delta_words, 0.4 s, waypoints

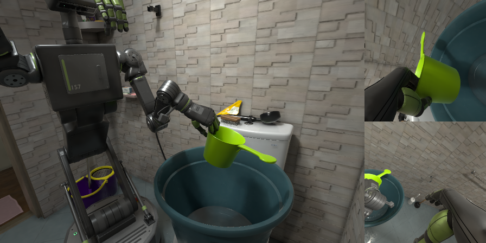R -188 -76 601, 0 100 0, 65 0 -76, 96, tips 15 -12 123, 21 106 124, 4 106 125, -13 107 122, -28 104 102. L 83 294 670, 27 88 39, -87 5 49, 0, tips 15 -39 123, 18 -52 125, 3 -54 125, -12 -59 121, -29 -58 109. Camera 1153, -2 33 94, 100 5 0

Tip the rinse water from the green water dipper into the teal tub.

R right 0 tipaway 0 L left 33 down 25 near 33 tipnear 8 cw 6 tipleft 6t501474488i501516492m501510494r499503499l503502499
